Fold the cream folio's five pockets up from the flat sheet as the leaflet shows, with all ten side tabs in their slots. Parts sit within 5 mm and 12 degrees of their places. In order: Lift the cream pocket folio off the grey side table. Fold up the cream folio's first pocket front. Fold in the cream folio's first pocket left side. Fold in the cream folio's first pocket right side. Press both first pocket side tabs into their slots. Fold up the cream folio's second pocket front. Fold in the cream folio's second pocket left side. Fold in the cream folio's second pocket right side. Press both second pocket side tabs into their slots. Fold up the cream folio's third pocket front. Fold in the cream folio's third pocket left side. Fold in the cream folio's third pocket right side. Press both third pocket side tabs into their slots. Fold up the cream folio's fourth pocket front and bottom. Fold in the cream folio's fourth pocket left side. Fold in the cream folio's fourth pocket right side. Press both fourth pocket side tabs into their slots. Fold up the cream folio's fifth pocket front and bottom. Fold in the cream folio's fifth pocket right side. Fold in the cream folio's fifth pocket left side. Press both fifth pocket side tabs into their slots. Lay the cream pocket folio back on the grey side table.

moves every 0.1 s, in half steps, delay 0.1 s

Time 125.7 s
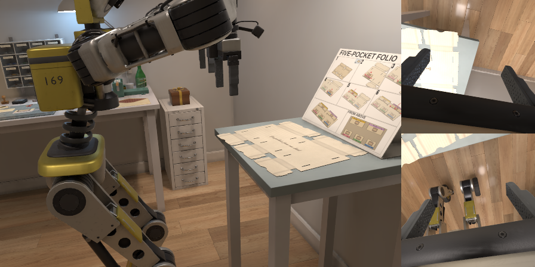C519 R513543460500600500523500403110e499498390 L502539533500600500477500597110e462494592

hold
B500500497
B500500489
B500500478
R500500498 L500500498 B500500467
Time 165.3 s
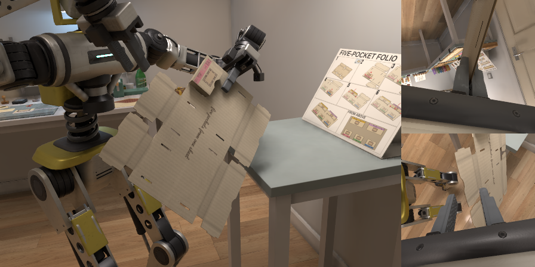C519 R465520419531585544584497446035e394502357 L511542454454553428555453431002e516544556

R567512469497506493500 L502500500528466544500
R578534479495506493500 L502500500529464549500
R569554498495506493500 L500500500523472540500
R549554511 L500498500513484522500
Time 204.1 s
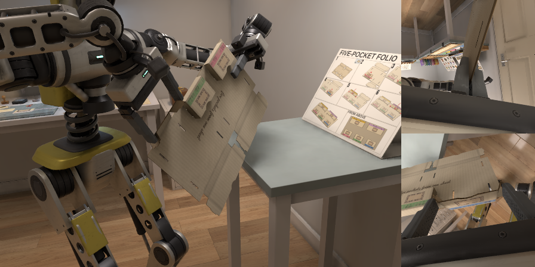C519 R480543402534584542455554429099e392502357 L517534465455553428569470434002e515537563

hold
R500498500500500500497
hold
R502500500500500500497
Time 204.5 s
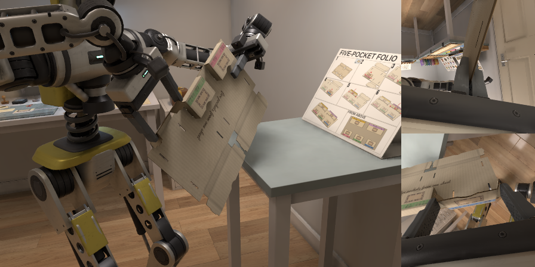C519 R480543402534584542455554429093e392502357 L517534465455553428569470434002e515537563

hold
R500500500500500500497
hold
R500500500500500500497
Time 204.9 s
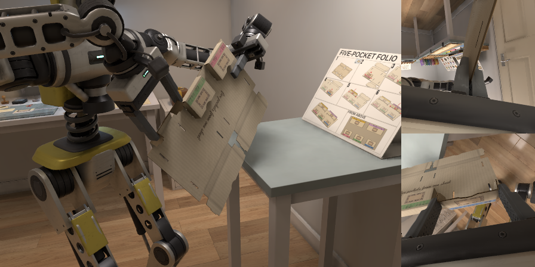C519 R480543402534584542455554429088e393502357 L517534465455553428569470434002e515537563

hold
R500500500
hold
hold
R485512518503496505500 L500500500485518478500
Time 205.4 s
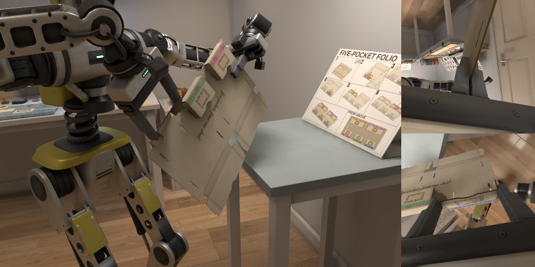C519 R480543402534584542455554429085e393502357 L517534465455553428569470434002e515537563

R473524534507492509500 L500498502470536453500
R472534542506492511500 L500498502464542442500e501528482
R476538543507492509500 L500498500464542444500
R484544542506492511500 L500500500464544444500
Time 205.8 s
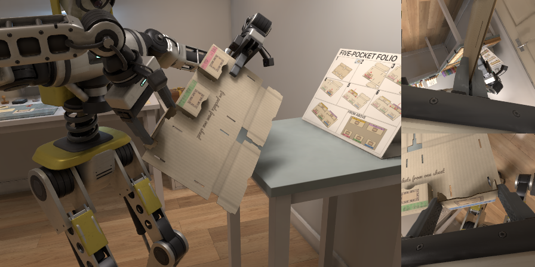C519 R475549409527584546455554429086e393504356 L517534465455553428537438431002e515540561

R490548541504492511500e530506500 L500500500462544444500
R500552538504492511500e540508502 L500500500462542444500
R507554535504492511500e546514503 L498500500462542444500
R516554531506492511500e554518506 L498498500462544444500
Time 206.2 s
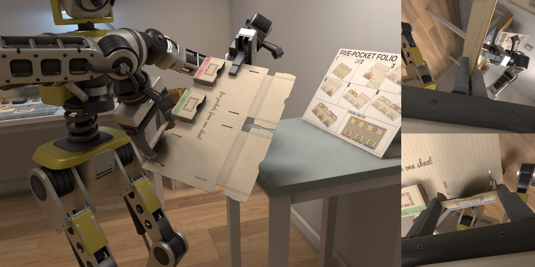C519 R474559418518584552455554428086e399506356 L517534465455553428486416447002e515546557

R521550525507492509500e553520508 L500498500465540448500
R514532514e532518505 L500500500478526469500
R503512505500498502500
L498498500496502501500
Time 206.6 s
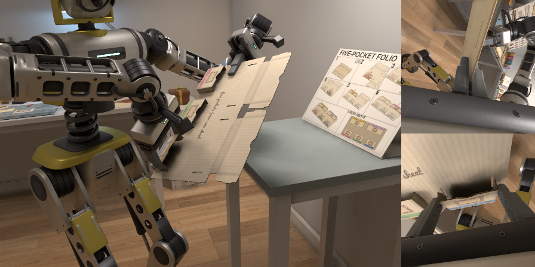C519 R477567422511583555455554429086e408510357 L517534465455553429450418470002e515550554

hold
hold
R503508505 L500498500495506495500
R505514507502498502500 L500498500492512489500
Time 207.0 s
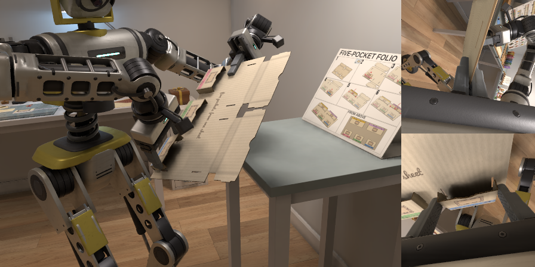C519 R477567422511583555455553428086e408510357 L517534465455553428450418471002e514550554

R509520509501498504500 L500498498488514486500
R509522507501498504500 L500498498486514484500
R509518507502498502500 L500498500490510488500
R508512503 L500498500493504495500
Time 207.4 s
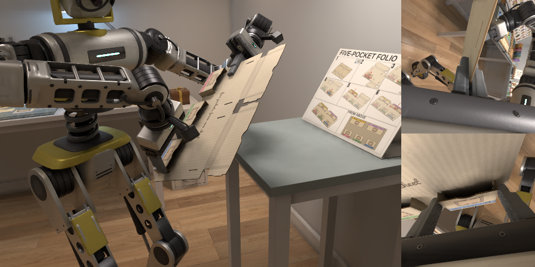C519 R478571424508582557455554429086e412512358 L517535465454553429438424483002e515551552

R506508501
R502504500
L498496498495502503500
hold
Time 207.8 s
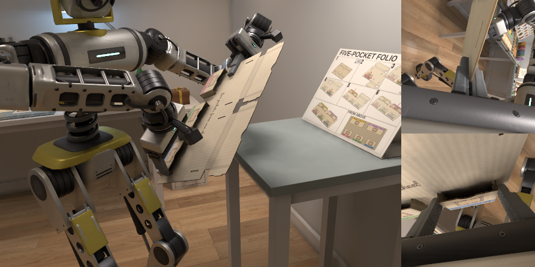C519 R479572424508582557455554429086e413513358 L517535465455554429436425484002e515551552

hold
R494494499498500500494 L498498500497498508500
R490488497498500500518 L498498500499496510500
R492490499 L500498500
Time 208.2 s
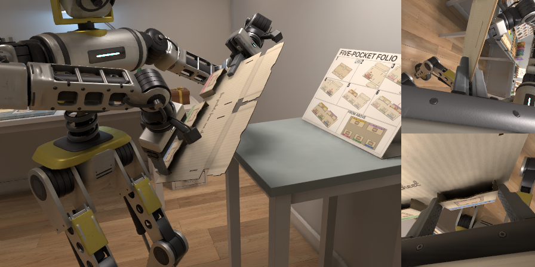C519 R478572424508582556455553428086e413513358 L517534465454554429437424483002e515551552

hold
hold
R501494496
R494472483
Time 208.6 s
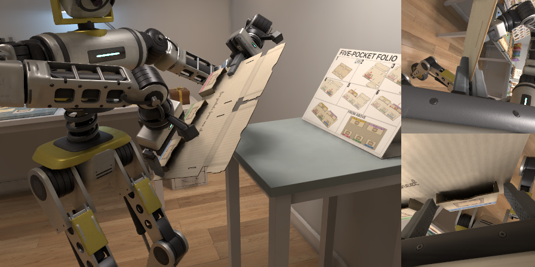C519 R478571424508582556455553428104e412512358 L517534465454552428439423483002e514551552

R486450472498498498500 L500500500503496505500
R477446480494486483500 L500500500518480527500
R471454494490472468486e451480493 L500500500533462551500
R471452492488464460500e444480494 L500498500539454562500
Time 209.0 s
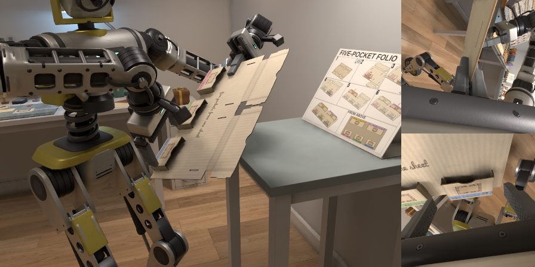C519 R474561420511583554465554424101e406509357 L517534465454552428452417471002e515550553

R476444482484462459485 L500500500541452565500
R490440472482458457500 L500498500543452567500
R503442466480454457487 L500500500541452567500
R513456464476446454500 L500500500539452564500
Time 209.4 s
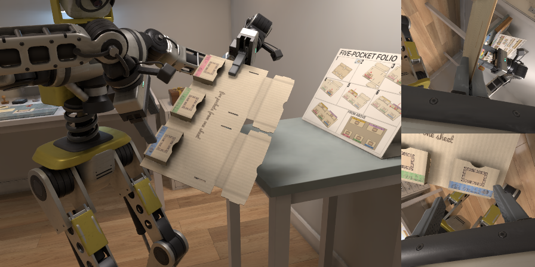C519 R470550415522584549506549413062e395506356 L517534465454553429508422437002e515545558

R519470468473438450493 L500500500539454562500e500478514
R522480471469432449500 L500500500538456560500
R524488475467432451495 L500500500536458558500
R531502482468436455500e508506499 L500500502533462553500
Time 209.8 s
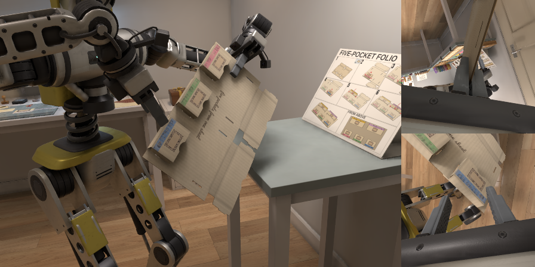C519 R474543409531584543558519421049e392507356 L517534465454553428559457431002e515539562

R537520493471448461497 L500498500530466547500
R542552514481470477500 L500500500520476531500
R542576532 L500500500508488515500
R532570533498498498500
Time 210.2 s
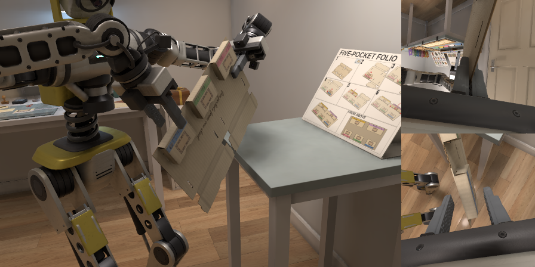C519 R482550409537584540581492442046e396509356 L517534465455553428580489441002e515535564

R521548523
R508524511 L500500500500502500500
R503508505500502500470
R500500500 L500500500500500500500
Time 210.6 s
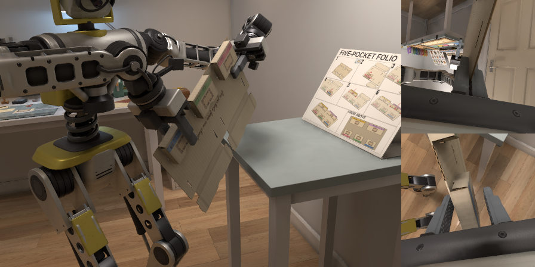C519 R486559413538584540581491442041e403513356 L517534465454553428580490441002e515535564

R500498500500500500500
hold
L500500500
hold
hold
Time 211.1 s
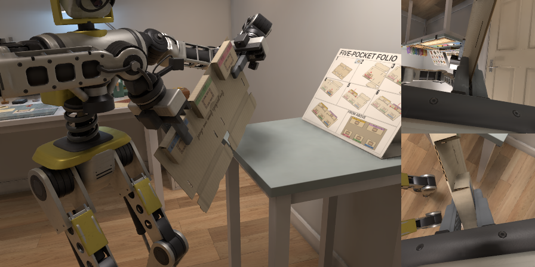C519 R486559414538584539581491442019e403513356 L517534465454552428581490442002e515535564

R500500500500500500527
hold
hold
hold
R490476488
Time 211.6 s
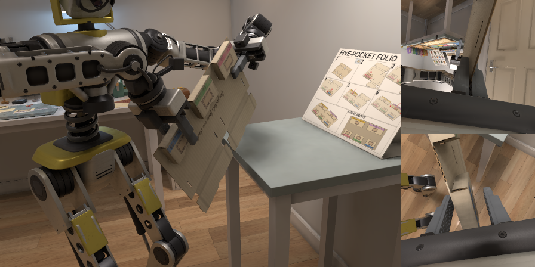C519 R486559413538584539581491442046e403513356 L517534465454553428581490442002e515535564

R470432467e458468498
R453412449503502505500 L497502495490512484500
R444424443508504513500 L492508489474532458500
R461456464519520525494 L488514482464542442500
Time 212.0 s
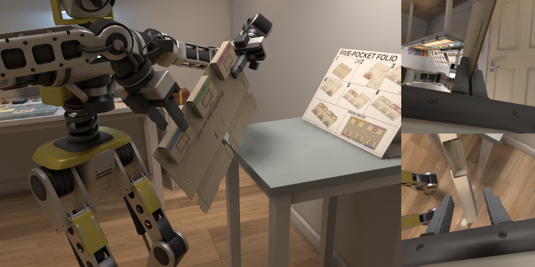C519 R481548408537584540581492441046e395509356 L517534465454553428578486439002e515536563

R495488505528548541500 L489514480466540444500
R521506535533570551500 L490512482469536451500e501534476
R535508539532578555500 L492512485470534453500
R538500530530578555500e557472510 L490512484470534455500
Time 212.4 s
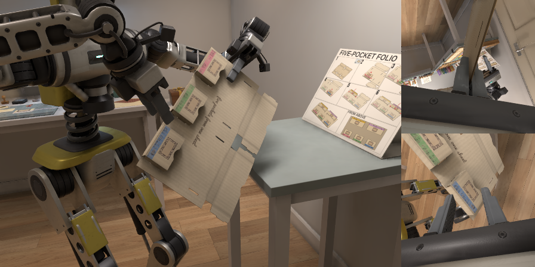C519 R478543406528584545557523421040e396506356 L515537461454553429545444430002e516542559

R539492524528578557500 L488512482470534455500
R540486518526578556497 L488512482470534455500
R539486512524578558500 L490512484472532456500
R540488506522578558500 L490512484474530456500
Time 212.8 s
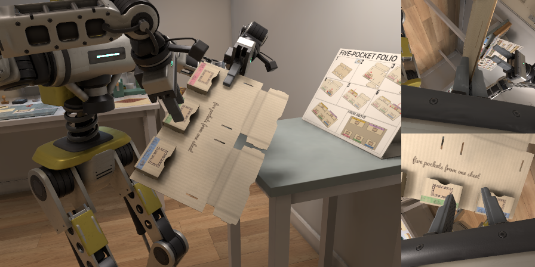C519 R486542412521584549492552415039e408501359 L512540457454552428505421439002e515548554

R546490501520578557500e549472523 L490512484474530458500
R552492491520580559500e553472528 L488512482474530460500
R557494482518580559500e556478530 L488512482473530462500
R557488472516578559500e558482533 L488512482476530460500
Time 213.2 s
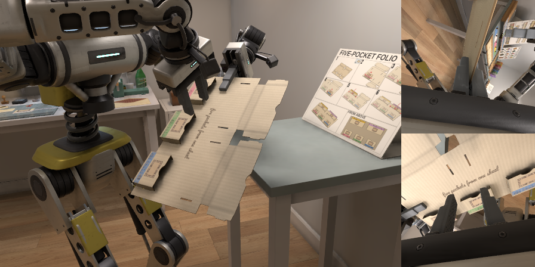C519 R496539412513584553428545447037e419495363 L510542454454553428467415458002e515553550

R554476463513578561500e558490535 L488514482476528460500
R549460457511578560500e558504533 L487514480475528462500
R539448451509576562500e557504537 L489514480475528462500
R527446453508566554500 L490510484479524467500
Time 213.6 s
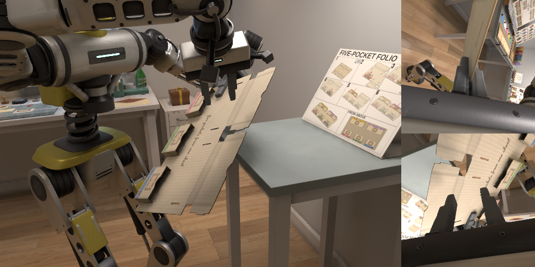C519 R507534405507583556400508502037e431494371 L508545450454553428437424484002e514557546

R515454466504550539500 L492508489483518475500
R507470481502530525500 L495506493490510486500
L498502498497504495500
R500500498500502502500
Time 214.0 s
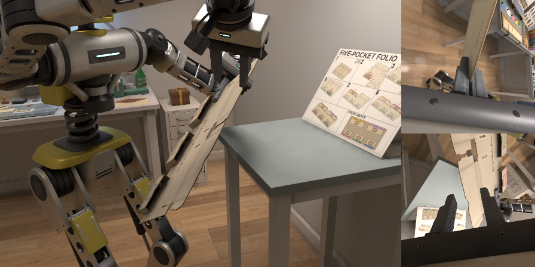C519 R511525397503582558410477537037e439492377 L506547447454553428423436502002e514559544

hold
L500500500500500500500
R483498508502498500500 L500500500492510487500
R450494525503496505500 L500500498479526467500
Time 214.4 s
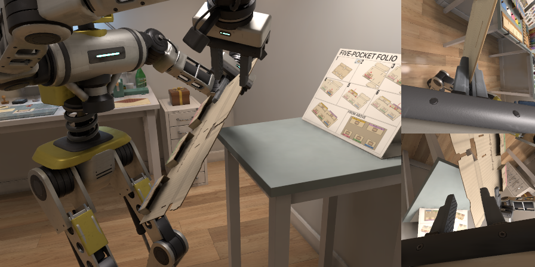C519 R511525397503582558411476538037e440492377 L506547447454553428423436503002e514559544

R433506541505494509500 L500498498470534455500
R439528556505494509500 L500498500472532456500
R461544557 L502502500480522469500
R481544544 L500500500
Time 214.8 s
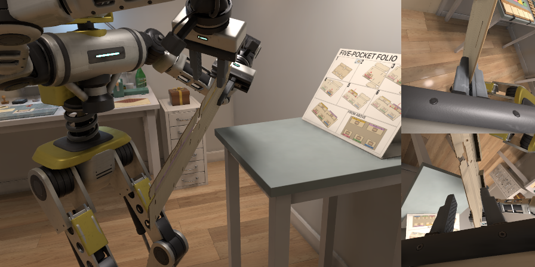C519 R500527405497580560411471534037e430492370 L506547447454553429412463529002e513560542

R494532525
R501516510
R500504502500500500463
R500500500 L500500500
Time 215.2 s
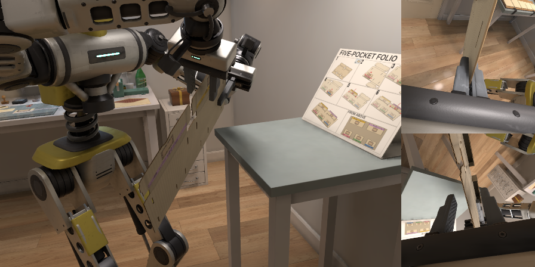C519 R498534411496580560411470534037e428494368 L506547447454553428411469534002e513560542

hold
hold
R513506496498502498500 L500500500508492513500
R536516491497504493500 L500500500521476535500e502500500
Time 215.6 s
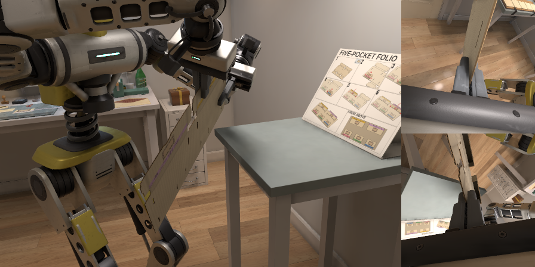C519 R497534411496580560411470534001e428494368 L506547447454553428411469534002e513560542

R550528489495506491500 L500500500533462551500
R553536494494506489500 L498500500536458558500
R548542501494508487500 L498500500536458558500
R546546507494508487500 L498500500536460558500
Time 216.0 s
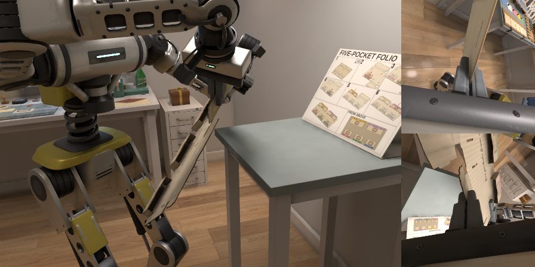C519 R506539410502581558411476538001e433497371 L506547447455553428422438503002e514559543

R538548514494508489500 L500498500536460558500
R532552519492508489500 L498500500536458560500
R525554526492508489500 L498500500536458560500e501496504
R518554531494508489500 L500500500536458558500
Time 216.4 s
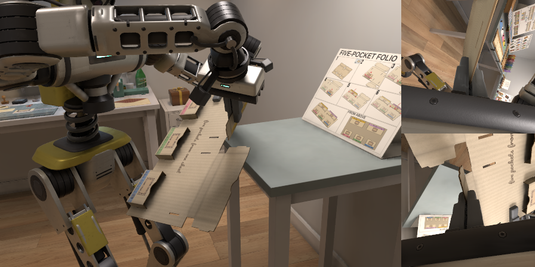C519 R515549412512583554411485544001e436501372 L506547447454553428459416464002e515556545

R509554534494508489500 L500500498536458558500
R500552538494508489500 L500500498536458558500
R492548541494508489500 L500500500538458558500
R483544544496508489500e494490497 L500502500538458558500
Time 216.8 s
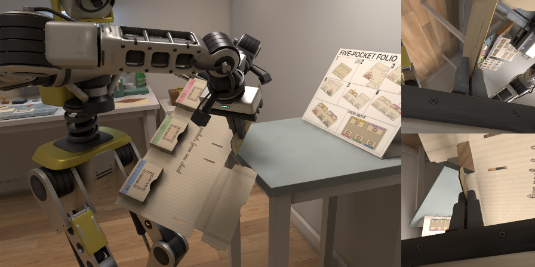C519 R517561419522585548413494550001e437504371 L506547447454552428509423437002e516555547

R483532534497506492500e492488497 L500502500530466547500
R491514517499502496500
L500502500503496507500
hold
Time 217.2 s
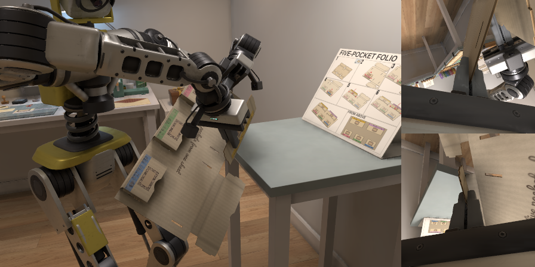C519 R514568426529584545416500554001e436502371 L506547447454553429545445430002e516552548

hold
L500500500
hold
R502498500
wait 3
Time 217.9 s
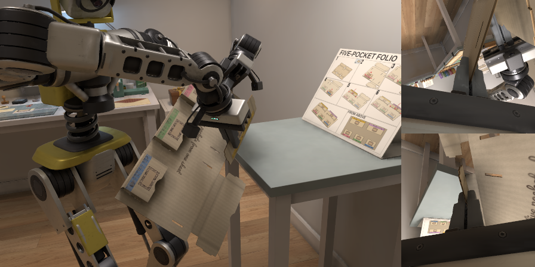C519 R514568426528585545415500553001e436502371 L506547447454553428546445430002e516552548

R509478479504496503500 L498500500485518476500
R516458460505494507500 L498500500469536451500
R515446454506492511500 L500502498462544440500
R506444456506492511500 L500502500462546440500e494518487
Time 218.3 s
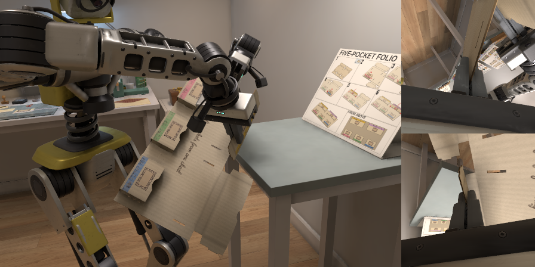C519 R516562420524585548414496551001e436503371 L506547447454552428519427435002e516553548

R496442461506492511500 L500502500462546440500
R487442466507492509500 L500502500462544440500
R478442473507492509500 L500500500462544440500
R471442478506492511500 L500500500463546438500
